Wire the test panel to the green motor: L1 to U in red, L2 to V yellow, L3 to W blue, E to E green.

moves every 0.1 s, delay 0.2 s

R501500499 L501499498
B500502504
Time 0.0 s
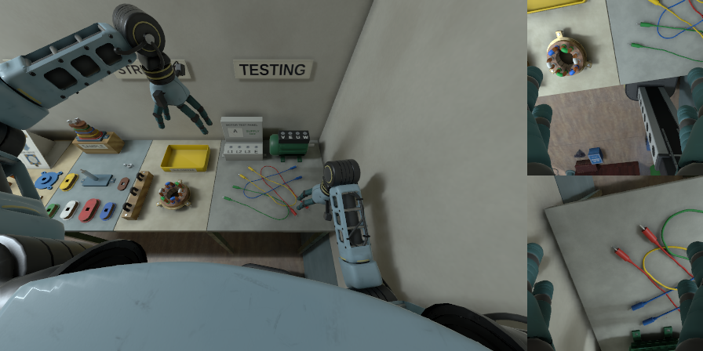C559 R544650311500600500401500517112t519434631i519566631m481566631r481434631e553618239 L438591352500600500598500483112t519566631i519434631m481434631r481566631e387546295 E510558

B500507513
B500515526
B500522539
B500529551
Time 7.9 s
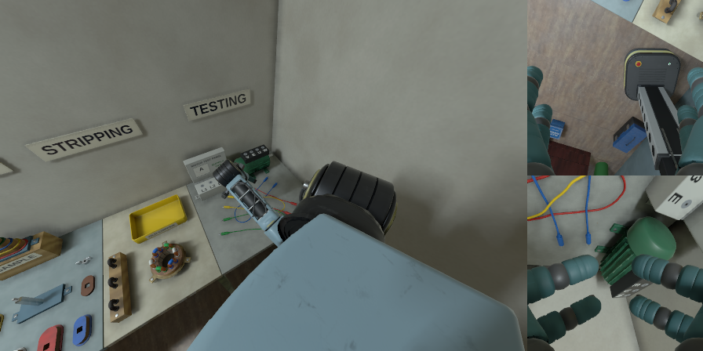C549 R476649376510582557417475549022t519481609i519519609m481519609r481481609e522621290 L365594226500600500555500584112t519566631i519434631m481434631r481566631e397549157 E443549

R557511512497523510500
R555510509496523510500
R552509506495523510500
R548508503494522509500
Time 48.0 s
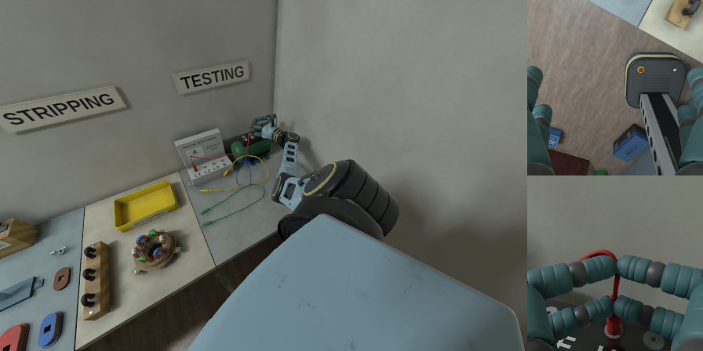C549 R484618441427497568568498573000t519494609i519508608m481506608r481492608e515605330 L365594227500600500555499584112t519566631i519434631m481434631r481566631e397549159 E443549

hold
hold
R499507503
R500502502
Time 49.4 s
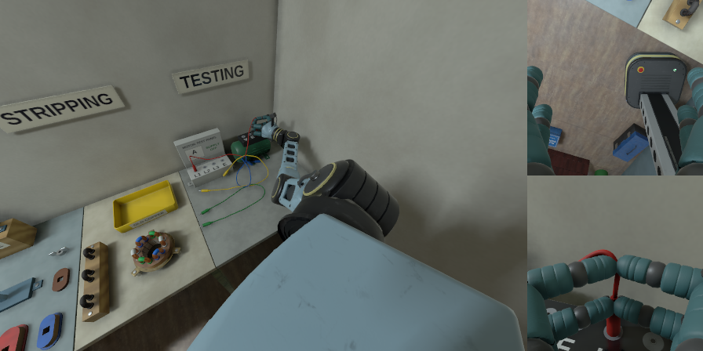C549 R484618439427498568568499573000t519493608i519508608m481506608r481492608e515606327 L365593226500600500555500584112t519566631i519434631m481434631r481566631e397549157 E443549

Rt500487501i500511502m500513502r500489502
Rt500488502i500512502m500514503r500488503
Rt500491501i500507501m500508502r500490502
Rr500496500
Rr500499500
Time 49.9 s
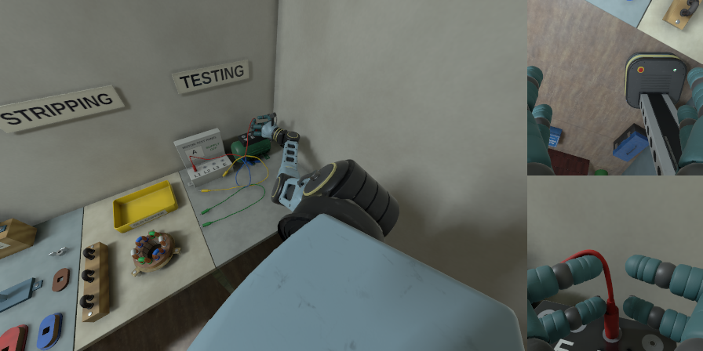C549 R484617440427497568568499573021t519481609i519518609m481518609r481482609e515606327 L365593226500600500555500584112t519566631i519434631m481434631r481566631e397549157 E443549

R501498497501500498500r500502500
R502497496503500494500
R504495493505500488500t500500501
R506494491508499483500t500501500
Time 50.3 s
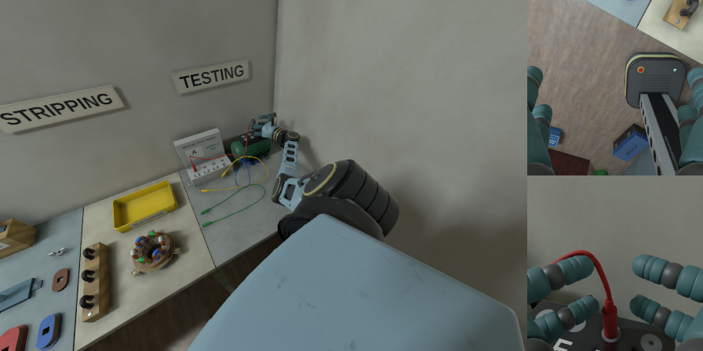C549 R484617439427498568568497573025t519478609i519519609m481519609r481480609e515606327 L365593226500600500555500584112t519566631i519434631m481434631r481566631e397549157 E443549

R507493489509498479500
R507494488510497477500t500501500
R506495488510497477500t500502500
R505495488510496477500
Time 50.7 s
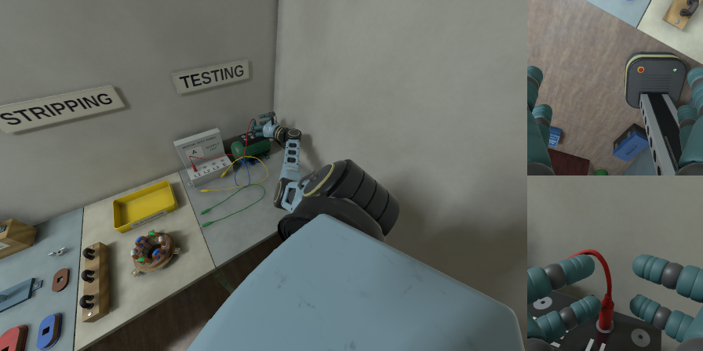C549 R486616437426508567564476573024t519479609i519519609m481519609r481481609e518609324 L365593226500600500555500584112t519566631i519434631m481434631r481566631e397549157 E443549

R503496488510496477500
R502496487511495477500
R501496486511495477500
R501497486511494477500
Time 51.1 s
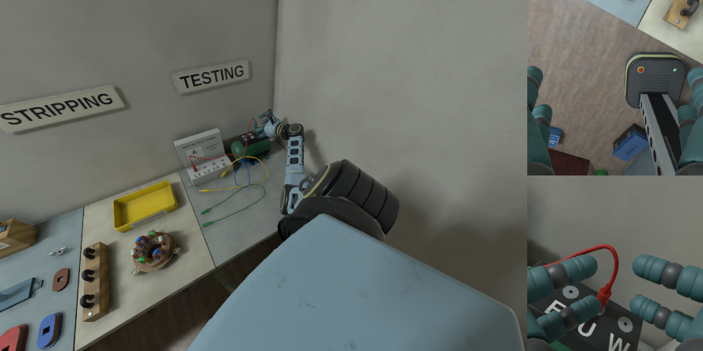C549 R487615434427518566554456572023t519481609i519519609m481519609r481481609e522611321 L365593226500600500555500584112t519566631i519434631m481434631r481566631e397549157 E443549

R500498486510493477500
R499498486510493477500
R498498486510492477500
R496499485510492478500
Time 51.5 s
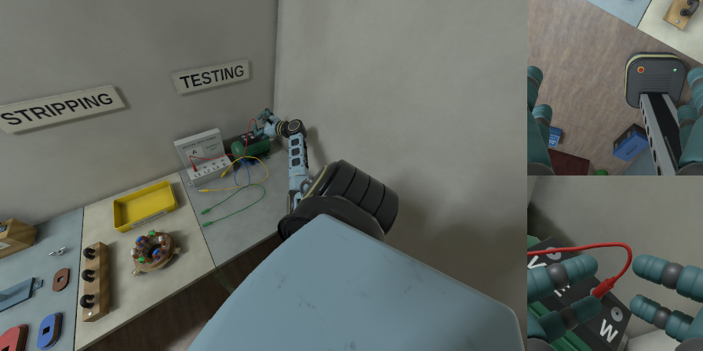C549 R487615429429529564535436568023t519481609i519519609m481519609r481481609e526612319 L365593226500600500555500584112t519566631i519434631m481434631r481566631e397549157 E443549

R496499484510491478500
R495500484509490478500
R494500484509490478500
R493501484509489478500
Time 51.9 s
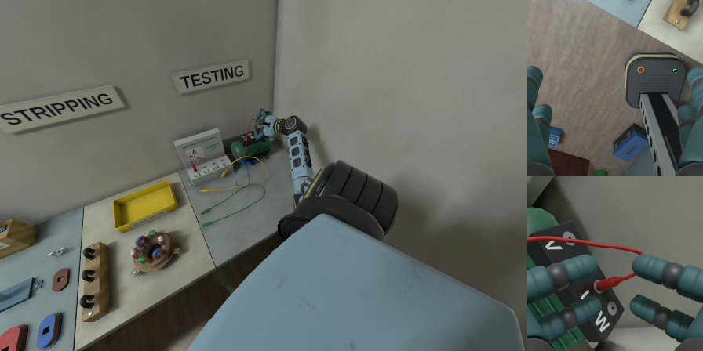C549 R486615424432541561508421561023t519481609i519519609m481519609r481481609e531613317 L365593226500600500555500584112t519566631i519434631m481434631r481566631e397549157 E443549

R492501484509489478500
R491501483509488479500
R491502483509488479500
R491503483508487479500
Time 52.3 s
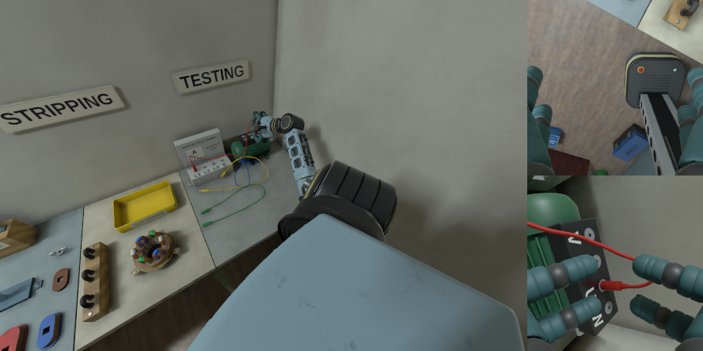C549 R484615420436550559484417553023t519481609i519519609m481519609r481481609e536612317 L365593226500600500555500584112t519566631i519434631m481434631r481566631e397549157 E443549

R490503482508487479500
R489503482508486479500
R488504482507486480500
R487504482507486480500e507494507
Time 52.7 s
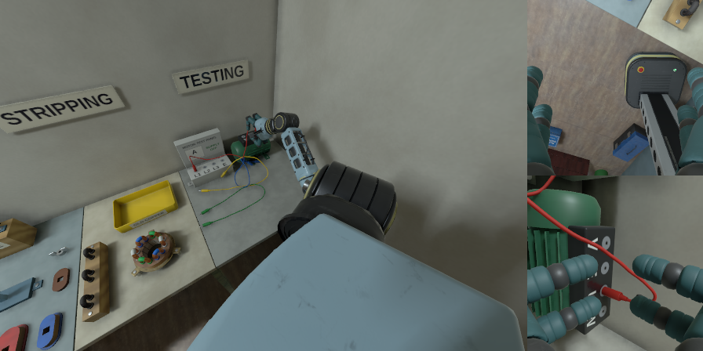C549 R481617414441559555458419542023t519481609i519519609m481519609r481481609e540611318 L365593226500600500555500584112t519566631i519434631m481434631r481566631e397549157 E443549

R487505482507485480500e506494508
R486505482506484480500
R485506482506484480500
R485506481506484481500
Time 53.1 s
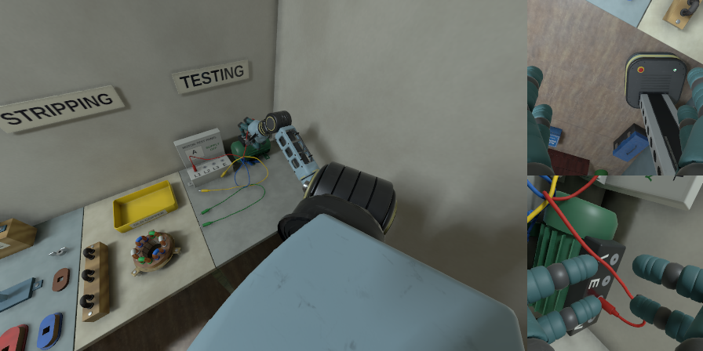C549 R476618409447568552435429527023t519481609i519519609m481519609r481481609e543609320 L365593226500600500555500584112t519566631i519434631m481434631r481566631e397549157 E443549

R485507481505483481500
R484507481505483481500
R484507481504482481500
R483508481504482482500
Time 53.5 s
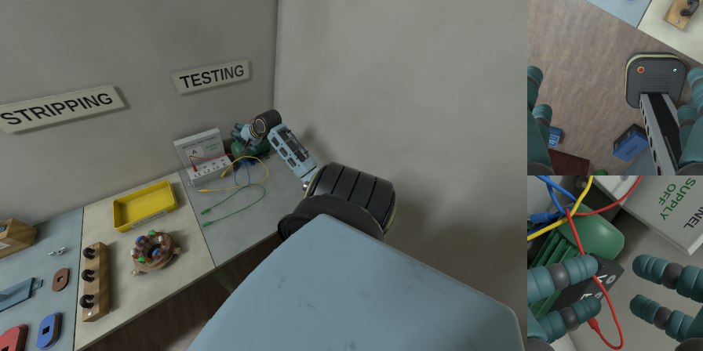C549 R471621402455576547416446507023t519481609i519519609m481519609r481481609e544606324 L365593226500600500555500584112t519566631i519434631m481434631r481566631e397549157 E443549

R483509481503482482500
R482509481503481483500
R482509482503481483500
R482510481502480483500
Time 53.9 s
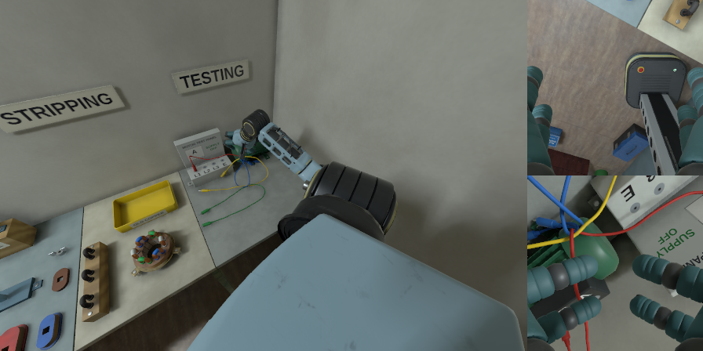C549 R466624397462582543408463489023t519481609i519519609m481519609r481481609e544602328 L365593226500600500555500584112t519566631i519434631m481434631r481566631e397549157 E443549

R482510481501480483500
R482510482501480484500
R481511482500479485500
R481511482500479485500
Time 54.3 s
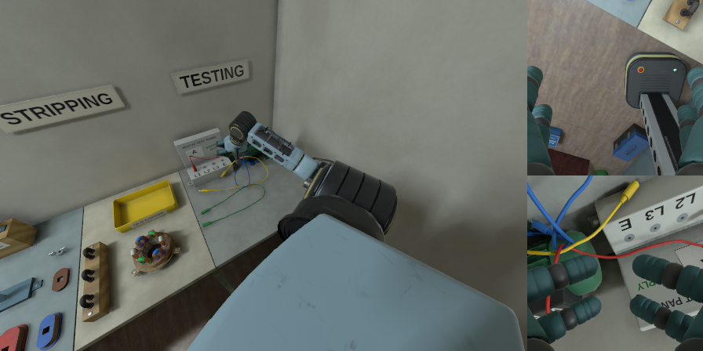C549 R460627391469588537407481468023t519481609i519519609m481519609r481481609e540598333 L365593226500600500555500584112t519566631i519434631m481434631r481566631e397549157 E443549

R481512482500479485500
R481512482499479486500
R482513483498478486500
R482513484498478487500
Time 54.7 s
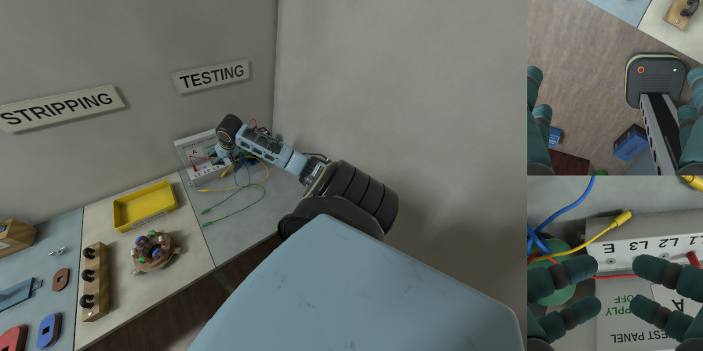C549 R454631385477592531415497447023t519481609i519519609m481519609r481481609e533597337 L365593226500600500555500584112t519566631i519434631m481434631r481566631e397549157 E443549

R482514484497477487500
R482514484497477488500
R483515485496477489500
R484515486496477489500
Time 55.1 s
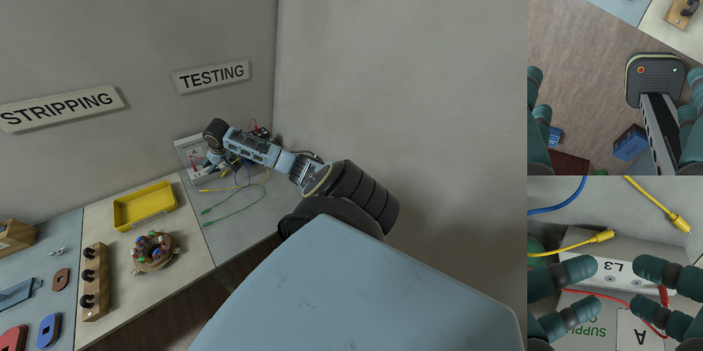C549 R448636380484596524431507428023t519481609i519519609m481519609r481481609e525596338 L365593226500600500555500584112t519566631i519434631m481434631r481566631e397549157 E443549

R485516487496477490500
R486516488495476491500
R487517489494476492500
R489517490494476492500
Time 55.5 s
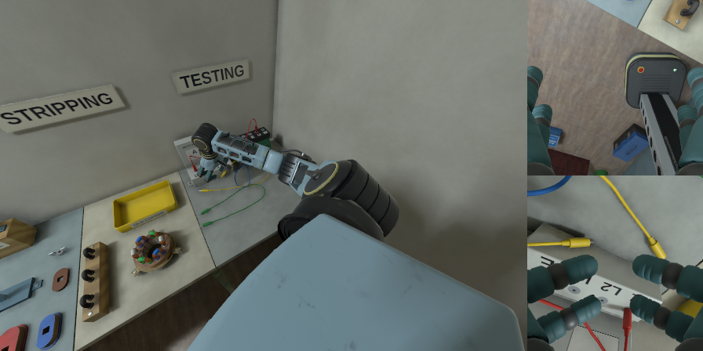C549 R442642376491598516453510413023t519481609i519519609m481519609r481481609e517595338 L365593226500600500555500584112t519566631i519434631m481434631r481566631e397549157 E443549

R490518491494476493500
R492518492493476494500
R494517495493478496500
R496516496493480497500
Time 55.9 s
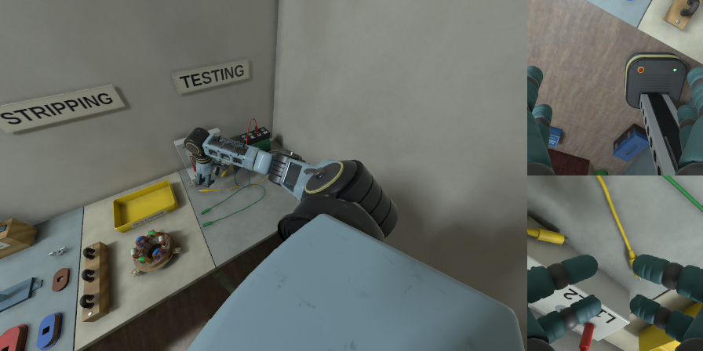C549 R438648372498600507482506402023t519481609i519519609m481519609r481481609e510594338 L365593226500600500555500584112t519566631i519434631m481434631r481566631e397549157 E443549

R498512498495485498500
hold
hold
hold
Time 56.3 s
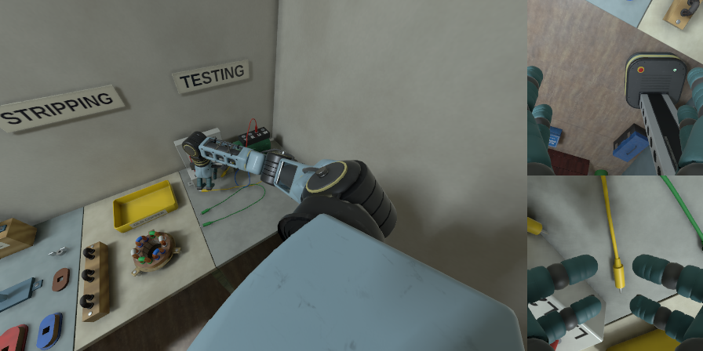C549 R437653371500600500501500400023t519481609i519519609m481519609r481481609e506593337 L365593226500600500555500584112t519566631i519434631m481434631r481566631e397549157 E443549

hold
hold
R508506500500499500500
R515512500500497500500
R521518500
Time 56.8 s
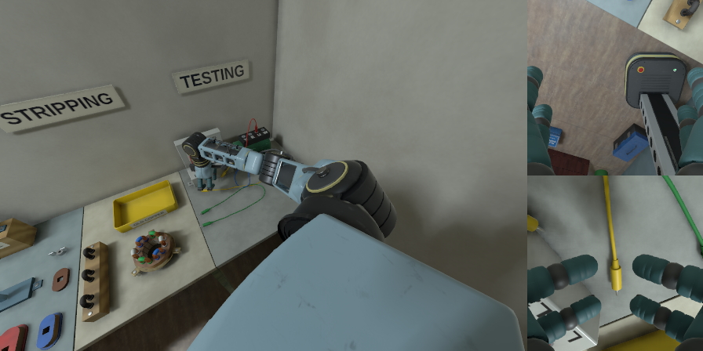C549 R437653371500600500502500400023t519481609i519519609m481519609r481481609e506593337 L365593226500600500555500584112t519566631i519434631m481434631r481566631e397549157 E443549

R523522500501497500500
R523524500501497500500
R522525500500497500500
R516524500
